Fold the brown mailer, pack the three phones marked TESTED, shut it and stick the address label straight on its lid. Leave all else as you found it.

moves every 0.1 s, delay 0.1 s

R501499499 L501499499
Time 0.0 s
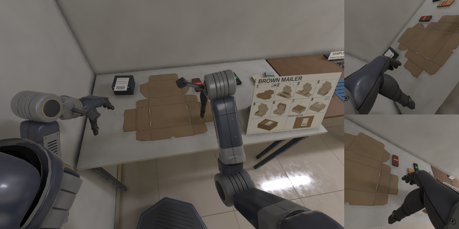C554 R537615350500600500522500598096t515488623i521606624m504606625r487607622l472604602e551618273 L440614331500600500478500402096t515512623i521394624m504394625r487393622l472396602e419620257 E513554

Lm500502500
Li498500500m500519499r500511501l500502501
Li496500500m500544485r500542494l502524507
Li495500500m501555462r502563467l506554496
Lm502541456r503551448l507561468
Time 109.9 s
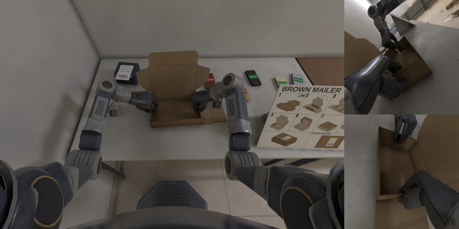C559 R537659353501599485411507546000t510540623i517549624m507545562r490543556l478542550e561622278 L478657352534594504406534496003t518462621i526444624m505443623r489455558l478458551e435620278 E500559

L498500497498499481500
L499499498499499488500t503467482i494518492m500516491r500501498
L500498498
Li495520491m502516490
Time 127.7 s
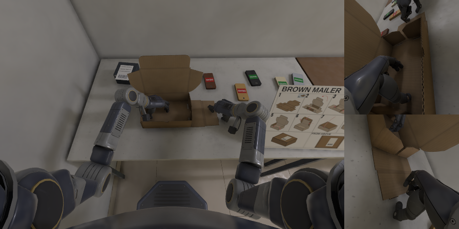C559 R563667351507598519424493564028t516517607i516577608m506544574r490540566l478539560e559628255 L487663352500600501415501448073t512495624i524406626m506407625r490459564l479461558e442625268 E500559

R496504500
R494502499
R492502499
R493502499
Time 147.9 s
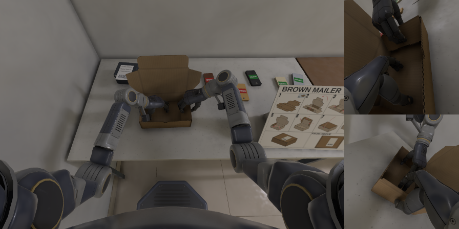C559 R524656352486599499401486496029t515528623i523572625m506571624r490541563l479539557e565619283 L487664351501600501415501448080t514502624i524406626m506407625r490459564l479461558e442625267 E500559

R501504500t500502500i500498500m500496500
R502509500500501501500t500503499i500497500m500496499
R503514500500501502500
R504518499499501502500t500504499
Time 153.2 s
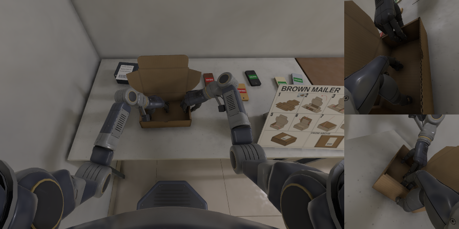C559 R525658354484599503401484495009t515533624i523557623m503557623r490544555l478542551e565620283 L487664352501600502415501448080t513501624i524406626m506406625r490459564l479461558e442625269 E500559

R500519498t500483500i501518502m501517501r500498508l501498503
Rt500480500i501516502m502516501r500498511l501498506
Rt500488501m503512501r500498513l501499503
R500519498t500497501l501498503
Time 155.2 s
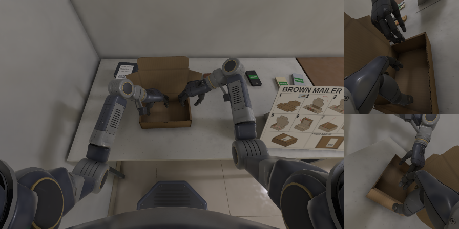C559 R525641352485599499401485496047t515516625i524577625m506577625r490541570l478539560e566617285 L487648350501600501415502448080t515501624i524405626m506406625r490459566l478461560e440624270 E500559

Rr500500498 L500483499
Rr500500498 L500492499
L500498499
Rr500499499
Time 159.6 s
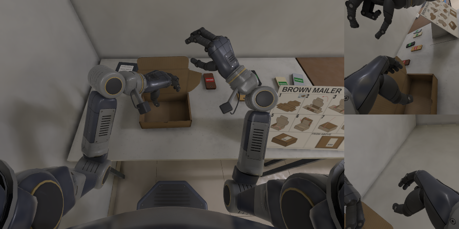C559 R520570351434534567476406525047t515516625i524577625m506577625r490540566l478539560e558628255 L500607336521597516424526441078t515500624i521407625m504407625r487406622l472405607e442623273 E500559

hold
B501499498
B506493492
B513485483
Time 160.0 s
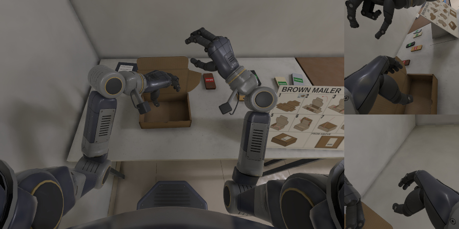C559 R520570351434534567476406524047t515516625i524577625m506577625r490540566l478539560e558628255 L500607337521597516424526441078t515500624i521407625m504407625r487406622l472405607e442623273 E500559

B521477474
B527469465
B532462458
B536457452
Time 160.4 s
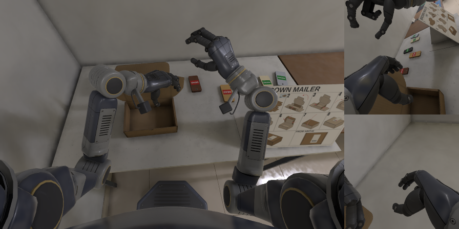C559 R521570351434534567476406524047t515516625i524577625m506577625r490540566l478539560e556628254 L500607337521596516424526441078t515500624i521407625m504407625r487406622l472405607e440623270 E500559

B539453448
B540451445
B541450444
R501499498 B541450444
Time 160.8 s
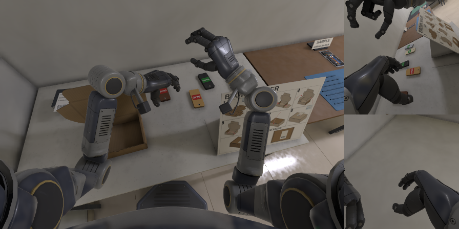C559 R520570351434534567476406525047t515516625i524577625m506577625r490540566l478539560e555628253 L500608336521597516424526441078t515500624i521407625m504407625r487406622l472405607e438623269 E500559

B539452446
B537456450
B533460455
B528466462
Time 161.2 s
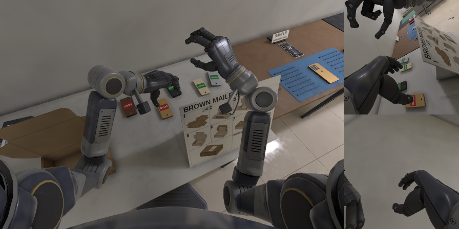C559 R520570350434534567476406524047t515516625i524577625m506577625r490540566l478539560e554628253 L500608336521597516423526441078t515500624i521407625m504407625r487406622l472405607e438623269 E500559

B523474470
B517482478
B509489487
hold
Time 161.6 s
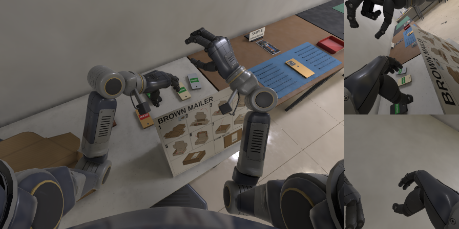C559 R520570350434534567476406525047t515516625i524577625m506577625r490540566l478539560e556628253 L499608336520597516423526441078t515500624i521407625m504407625r487406622l472405607e440623271 E500559

hold
hold
hold
hold
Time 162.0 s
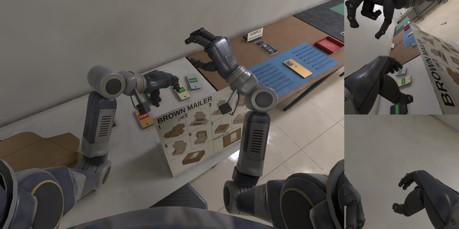C559 R520570350434534567476406524047t515516625i524577625m506577625r490540566l478539560e558628255 L500607336521596516424526441078t515500624i521407625m504407625r487406622l472405607e442623273 E500559

hold
hold
hold
hold
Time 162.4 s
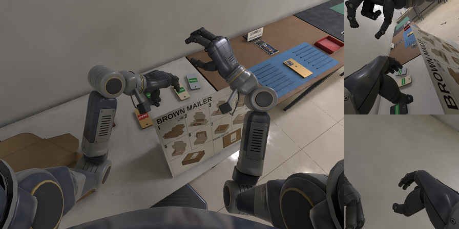C559 R520570351434534567476406524047t515516625i524577625m506577625r490540566l478539560e557628255 L500607336521597516424526441078t515500624i521407625m504407625r487406622l472405607e441623272 E500559

hold
L494507511499500501500
L488515524498501503500
L483519532498501504500
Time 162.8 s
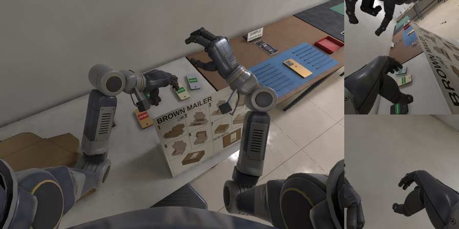C559 R520570351434534567476406524047t515516625i524577625m506577625r490540566l478539560e557628255 L498610340519597515423524441078t515500624i521407625m504407625r487406622l472405607e441623273 E500559

L481522536497501504500
L480523538497501504500
L479523538497501505500
L480523538497501505500
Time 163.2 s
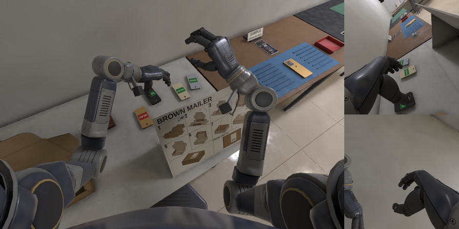C559 R520570351434534567476406524047t515516625i524577625m506577625r490540566l478539560e558628255 L489620356513599509421516441078t515500624i521407625m504407625r487406622l472405607e439619279 E500559

L480524538498501505500
L481524538498501504500
L481525537497501504500
L483527532497501504500
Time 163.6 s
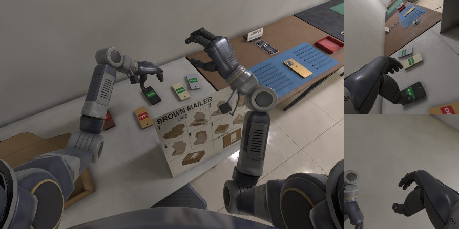C559 R520570350434534567476406524047t515516625i524577625m506577625r490540566l478539560e558628254 L480631373507600504419508442078t515500624i521407625m504407625r487406622l472405607e436613289 E500559

L486530526498501504500
L491529516499500504500
L496524507499500503500
L499514502
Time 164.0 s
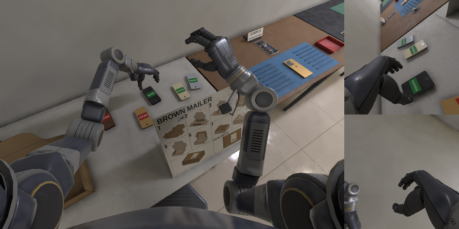C559 R520570350434534567476406524047t515516625i524577625m506577625r490540566l478539560e558628254 L475644383501600500418501443078t515500624i521407625m504407625r487406622l472405607e437607296 E500559

hold
hold
hold
hold
hold
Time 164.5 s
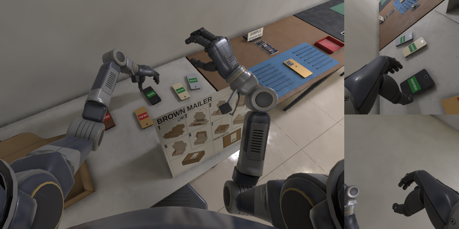C559 R520570350434534567476406524047t515516625i524577625m506577625r490540566l478539560e558628254 L475646384500600500418500443078t515500624i521407625m504407625r487406622l472405607e437607297 E500559

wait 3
L501511498
L501524497
L501530497500499500500
L501530498
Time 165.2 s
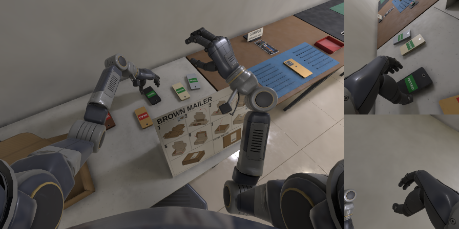C559 R520570350434534567476406524047t515516625i524577625m506577625r490540566l478539560e558628254 L475653383500600500418500443078t515500624i521407625m504407625r487406622l472405607e438608296 E500559

L501526499
L500519499
L500510499
hold
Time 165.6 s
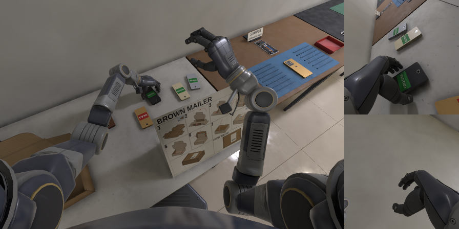C559 R520570350434534567476406524047t515516625i524577625m506577625r490540566l478539560e558628254 L475664383500600499418500442078t515500624i521407625m504407625r487406622l472405607e440609295 E500559

L500499499
hold
Lt500495500i500505500m500504500r500503500l500511503
Lt500488500i500513500m500512500r500511500l500519503
Lt500488500m500512500r500511500l500517502
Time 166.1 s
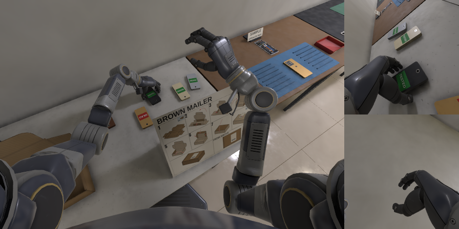C559 R520570350434534567476406524047t515516625i524577625m506577625r490540566l478539560e558628254 L475664383500600500418500442076t515499624i521408625m504408625r487407622l472407607e440609295 E500559

Lt500488500i500512500m500512500r500511500l500511500
Lt500489500i500512500m500512500r500512500l500510500
Lt500496500i500502500m500501500r500506500l500497500
Lt500483498i500505499m500501499r500502499
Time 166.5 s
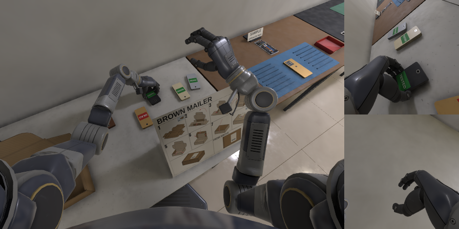C559 R520570350434534567476406524047t515516625i524577625m506577625r490540566l478539560e558628254 L475664383500600500418500442054t516490625i521421626m504421626r487420622l472427610e440609295 E500559

Lt501471495i500509498m500502498r500503499
Lt501469494i500513498m500506498
Lt501469493i499517497m500510498r501504499l501501500
Ll501503500
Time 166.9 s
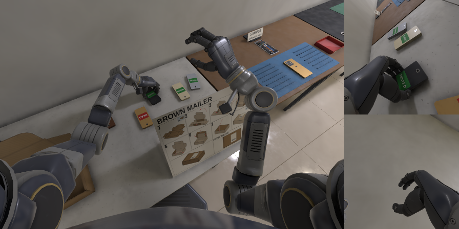C559 R520570350434534567476406524047t515516625i524577625m506577625r490540566l478539560e558628254 L475664383500600500418500442053t516487624i521419625m504419625r487420622l472422610e440609295 E500559

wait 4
Lt499470493
L500496499
L500485499
L500472499
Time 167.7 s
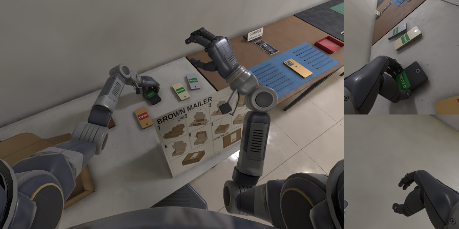C559 R520570350434534567476406524047t515516625i524577625m506577625r490540566l478539560e558628254 L475663383500600499418500442052t516487624i520420625m504420625r488420621l473425610e440609295 E500559

L500460498e492495503
L499455496501499500500e490495503
L497456488502495499500
L494462477503491497500
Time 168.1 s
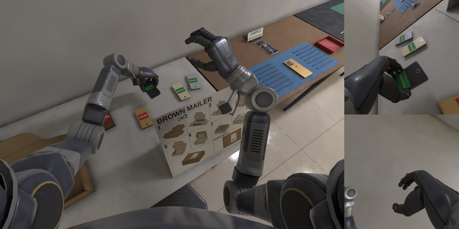C559 R520570350434534567476406524047t515516625i524577625m506577625r490540566l478539560e558628254 L475646382500600501419501441052t516487624i520420625m504420625r488420621l473425610e437608295 E500559

L491473465505489495500
L489484457506487494500
L488491453506486494500
L488495452506486494500
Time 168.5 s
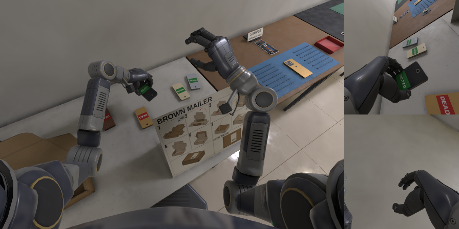C559 R520570350434534567476406524047t515516625i524577625m506577625r490540566l478539560e558628254 L471635367507599510432512428052t516487624i520420625m504420625r488420621l473425610e435619279 E500559

L489497455505487495500
L490497459505488496500
L492497465504489496500
L494497473503492497500
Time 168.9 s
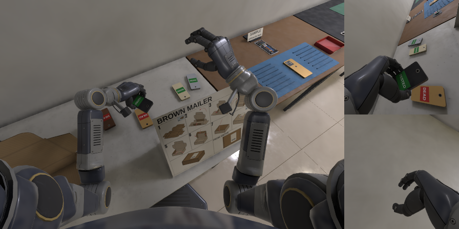C559 R520570351434534567476406524047t515516625i524577625m506577625r490540566l478539560e558628255 L466634348512597520448523418052t516487624i520420625m504420625r488420621l473425610e445628254 E500559

L496498486501496499500
L499500495500499500500
hold
hold
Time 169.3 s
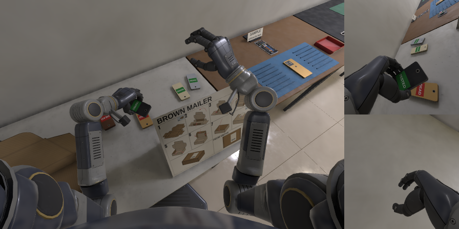C559 R520570351434534567476406524047t515516625i524577625m506577625r490540566l478539560e558628255 L465633343512597523454526415052t516487624i520420625m504420625r488420621l473425610e451629245 E500559

B499500500
B492498500
B479496500
B465493500
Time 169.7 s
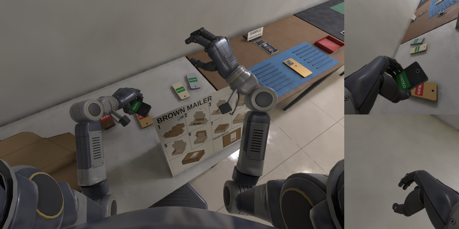C559 R520571350434534567476406525047t515516625i524577625m506577625r490540566l478539560e558628254 L465634342512597522454525415052t515487624i520420625m504420625r488420621l473425610e451629244 E500559

L501496494 B453491500
B446490500
B444489500
Lt499470493i501517497m501510498r500504500 B447489500
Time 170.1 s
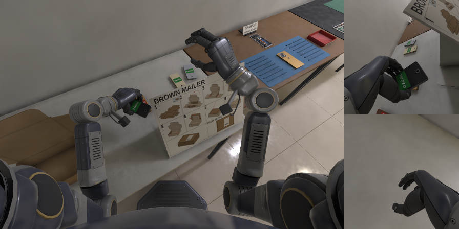C559 R520570350434534567476406524047t515516625i524577625m506577625r490540566l478539560e557628258 L465633343512597523454526415052t515487624i520420625m504420625r488420621l473425610e450629248 E500559

B454491500
B465493500
B478496500
hold
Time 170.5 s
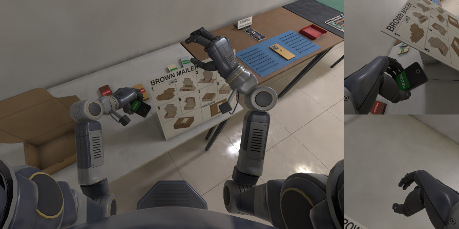C559 R520570351434534567476406524047t515516625i524577625m506577625r490540566l478539560e557628258 L465633344512597523454526415052t514487624i522420625m504420625r487419622l473425610e450629248 E500559

hold
hold
hold
Lt502470494i499516498
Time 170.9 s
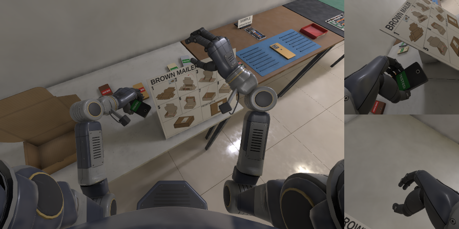C559 R520571351434534567476406525047t515516625i524577625m506577625r490540566l478539560e558628254 L465634343512597522454526415052t514487624i522420625m505420625r487419622l473425610e451629244 E500559

hold
hold
hold
hold
